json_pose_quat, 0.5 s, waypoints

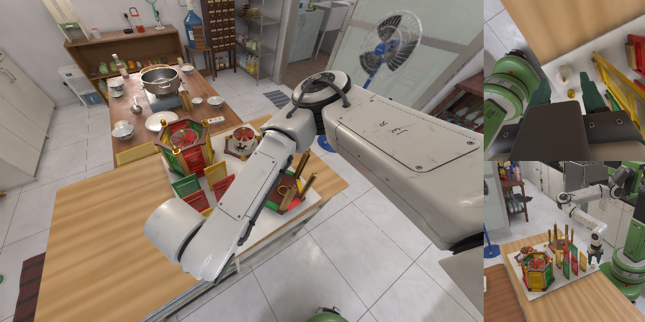R 629 210 908, 0 0 -100, 97 -26 0, 50. Base. Camera 508 158 1403, 54 -31 -78, -49 -87 0
{"arm": {"position": [0.629, 0.210, 0.908], "rotation": [0.000, 0.793, 0.609, 0.001], "gripper": 0.050}, "base": [0.000, 0.000, 0.000]}

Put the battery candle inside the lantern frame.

{"arm": {"position": [0.626, 0.211, 0.867]}}
